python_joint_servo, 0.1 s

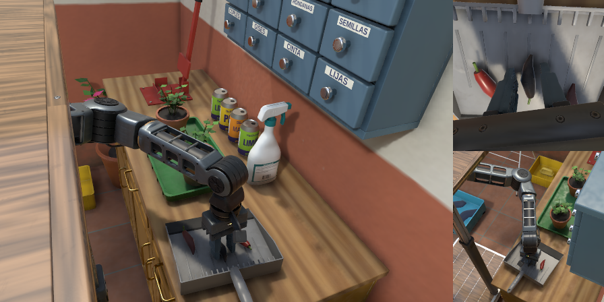R joints 57 75 90 94 104 88 22, 176 -554 25, -6 0 -100, -12 99 0, 34. Torso joints 278. Camera -292 -302 698, 73 -37 -58, -40 -91 7
arm.servo_j([0.997, 1.301, 1.567, 1.647, 1.817, 1.542, 0.384])
arm.gripper.move(0.034)
torso.move(0.278)

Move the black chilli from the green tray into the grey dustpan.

arm.servo_j([0.994, 1.307, 1.561, 1.655, 1.811, 1.548, 0.380])
